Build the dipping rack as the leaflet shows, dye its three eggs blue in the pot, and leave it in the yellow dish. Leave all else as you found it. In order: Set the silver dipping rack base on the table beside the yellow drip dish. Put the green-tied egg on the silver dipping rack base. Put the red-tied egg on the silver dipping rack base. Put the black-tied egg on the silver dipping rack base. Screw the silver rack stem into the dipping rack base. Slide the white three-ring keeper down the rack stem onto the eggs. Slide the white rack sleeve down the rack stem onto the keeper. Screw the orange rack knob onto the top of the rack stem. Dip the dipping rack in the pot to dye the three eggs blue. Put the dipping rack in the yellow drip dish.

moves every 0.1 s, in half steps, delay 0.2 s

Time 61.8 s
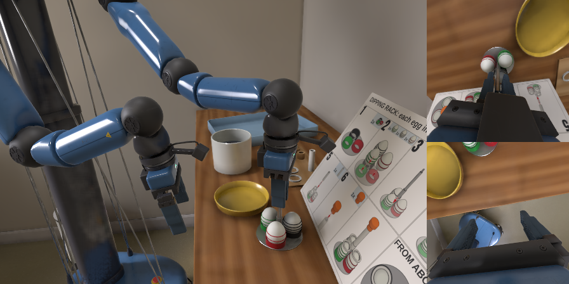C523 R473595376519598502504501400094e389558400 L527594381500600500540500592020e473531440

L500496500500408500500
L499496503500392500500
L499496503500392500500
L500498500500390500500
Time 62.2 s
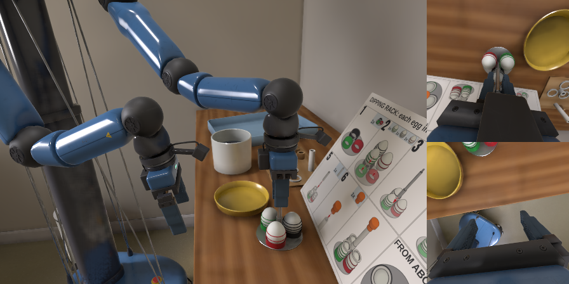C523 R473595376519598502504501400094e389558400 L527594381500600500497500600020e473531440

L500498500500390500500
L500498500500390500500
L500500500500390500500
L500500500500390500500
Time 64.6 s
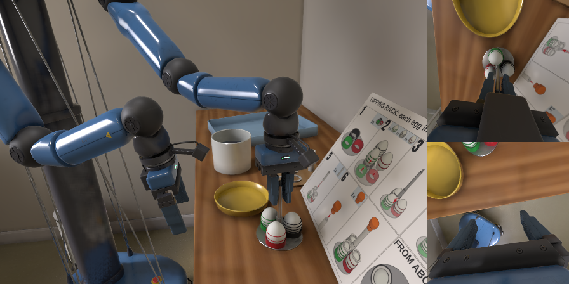C523 R473595376519598502504501400094e389558400 L527593381500600500597500523020e473531440

hold
hold
L500500500500500500497
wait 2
L500500500500546500500
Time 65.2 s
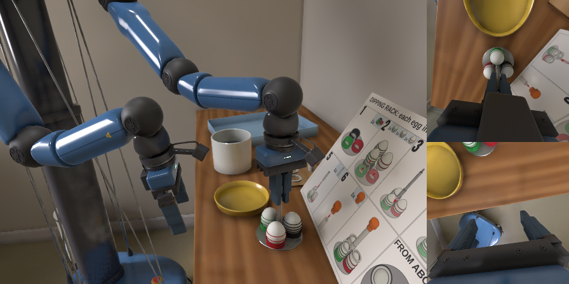C523 R473595376519598502504501400094e389558400 L527593381500600500595500532009e473531440

L500502500500592500500
L500504500500608500500
L500504500500610500500
L500506500500610500500
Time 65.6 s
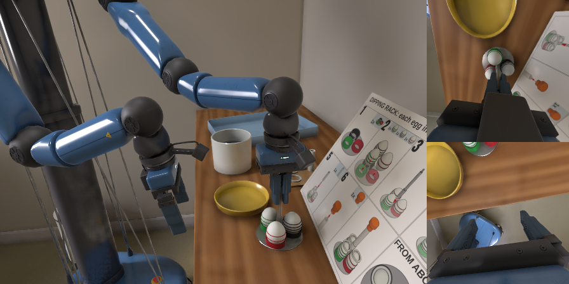C523 R473595376519598502504501400094e389558400 L527593381500600500600500498009e473531440

L500506500500610500500
L500506500500610500500
L500506500500610500500
L500506500500610500500
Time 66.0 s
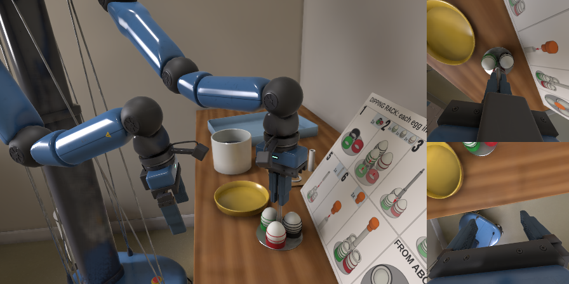C523 R473595376519598502504501400094e389558400 L527593381500600500566500425009e474530440

L500506500500608500500
L501506502500610500500
L501506502500610500500
L500506500500610500500
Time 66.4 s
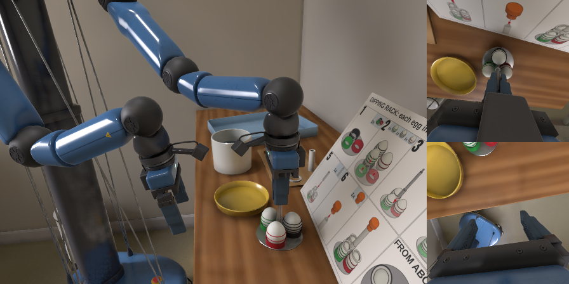C523 R473595376519598502504501400094e389558400 L527593381500600500490500401009e474530439

L500506500500610500500
L500506500500608500500
L501506502500608500500
L501506502500610500500
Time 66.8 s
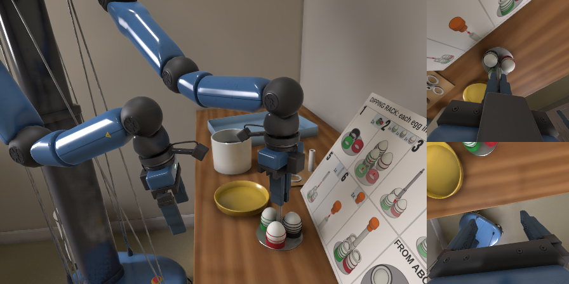C523 R473595376519598502504501400094e389558400 L527593381500600500419500441009e474530439

L501506502500610500500
L500506500499610498500
L500506500499610498500
L500506500500610500500
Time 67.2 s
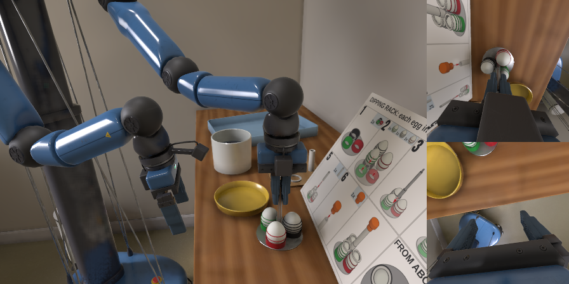C523 R473595376519598502504501400094e389558400 L527593381500600500402500519009e474530439

L501506502500610500500
L501506502500610500500
L500506500500610500500
L500506500500610500500
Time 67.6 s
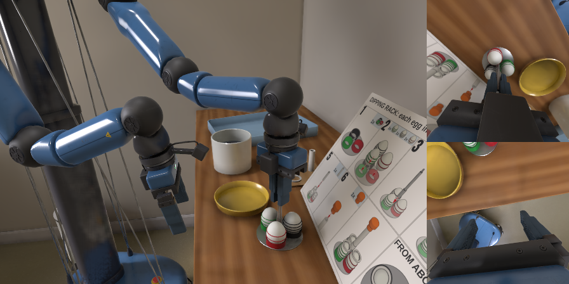C523 R473595376519598502504501400094e389558400 L527593381500600500448500586009e474530440

L500506500500602500511
L501506502500568500500
L501506502500532500500
L500506500500512500500
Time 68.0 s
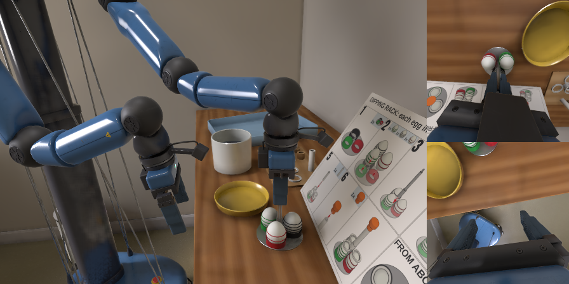C523 R473595376519598502504501400094e389558400 L527593381500600500526500596009e474530440

hold
L498498501
hold
hold
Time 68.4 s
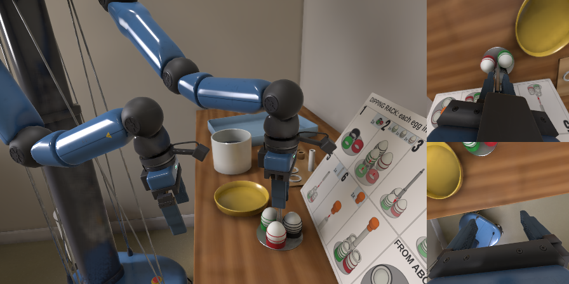C523 R473595376519598502504501400094e389558400 L528594381500600500541500591020e474531440

hold
hold
L500498500500454500500
L500498500500408500500
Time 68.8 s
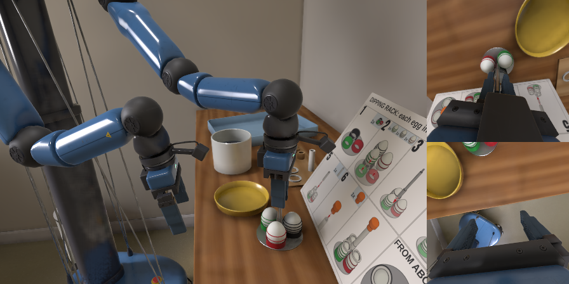C523 R473595376519598502504501400094e389558400 L527594381500600500541500591020e473531440

L500496500500392500500
L500496500500390500500
L500496500500390500500
L500498500500390500500
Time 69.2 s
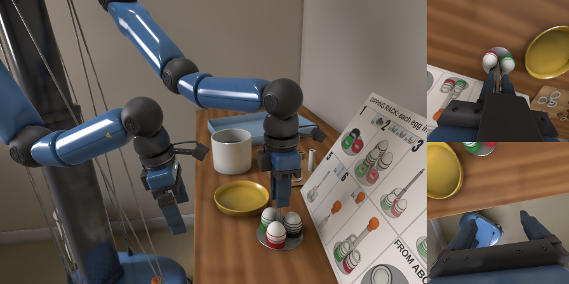C523 R473595376519598502504501400094e389558400 L527594381500600500477500597020e473531440

L500500500500390500500
L498500501500390500500
L498498501500390500500
L498498501500390500500
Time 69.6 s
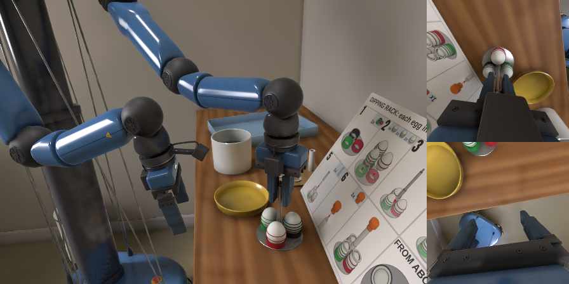C523 R473595376519598502504501400094e389558400 L527594381500600500413500548020e474531440

L500500500500390500500
L500500500500392500500
L500498500500392500500
L500500500500390500500
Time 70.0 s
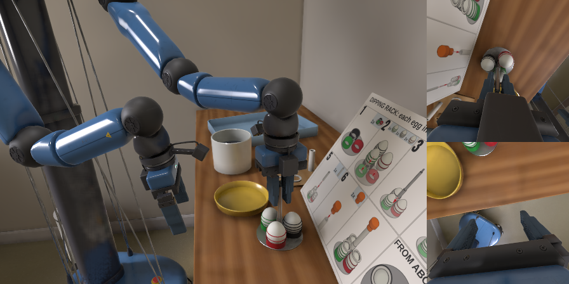C523 R473595376519598502504501400094e389558400 L527594381500600500405500468020e473531440

L500500500500390500500
L498498501500390500500
L498498501500390500500
L500500500500390500500
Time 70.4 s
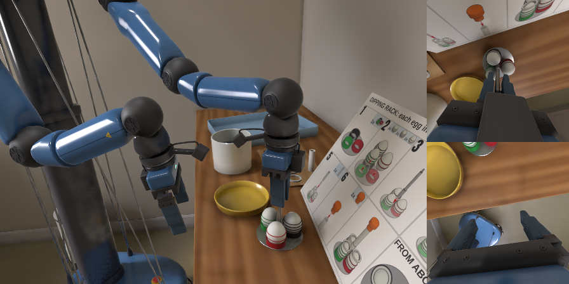C523 R473595376519598502504501400094e389558400 L527594381500600500459500409020e474530440

L500500500500390500500
L500500500498390501500
L500500500498390501500
L501500502500392500500
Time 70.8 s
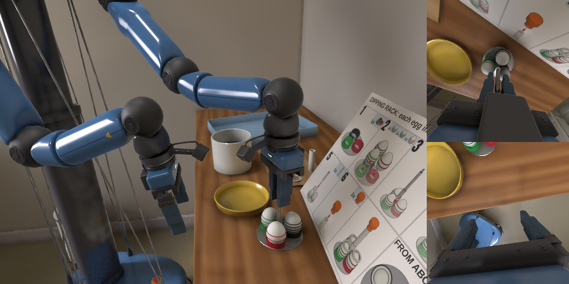C523 R473595376519598502504501400094e389558400 L527594381500600500540500409020e474530439

L499498503500392500500
L498498501500390500500
L500500500500390500500
L500500500500396500486
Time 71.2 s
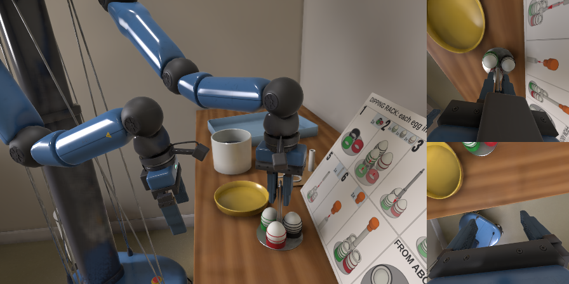C523 R473595376519598502504501400094e389558400 L527594381500600500595500468020e474531440

L500500500500430500500
L500498500500468500500
L500498500500490500500
hold
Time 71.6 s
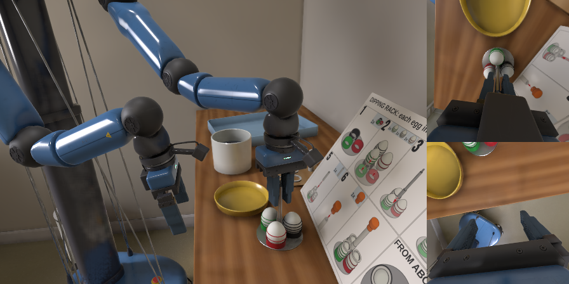C523 R473595376519598502504501400094e389558400 L527594381500600500596500529019e473531440

hold
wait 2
L500500500500544500500
L500502500500590500500
L500502500500606500500
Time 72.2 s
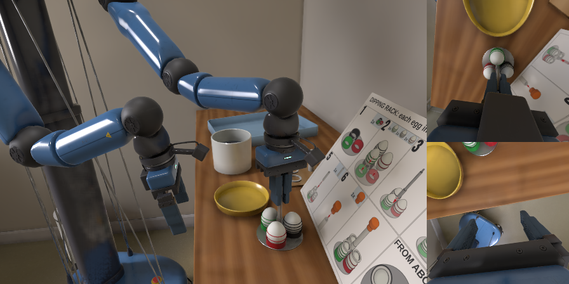C523 R473595376519598502504501400094e389558400 L527594381500600500595500531009e473531440

L498504501500606500500
L498504501500608500500
L498506501500608500500
L498506501500608500500
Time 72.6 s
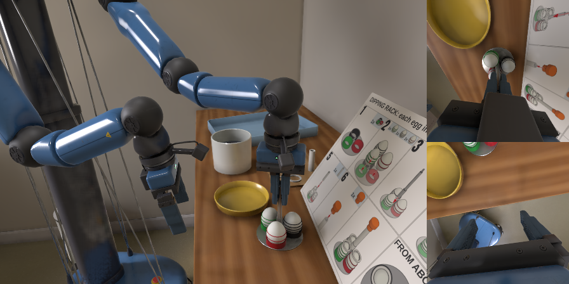C523 R473595376519598502504501400094e389558400 L527594381500600500592500460009e474531440

L498506501500606500500
L498506501500606500500
L498506501500608500500
L498506501500608500500
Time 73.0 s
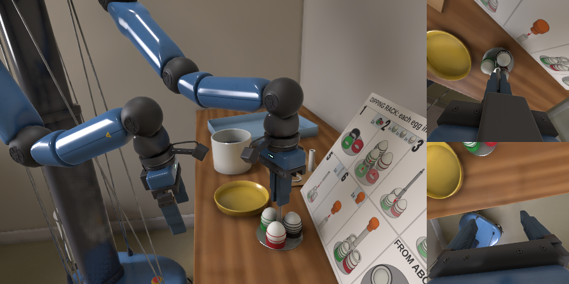C523 R473595376519598502504501400094e389558400 L527594381500600500534500406009e474530440

L498506501500608500500
L498506501500608500500
L498506501500606500500
L499506503500606500500
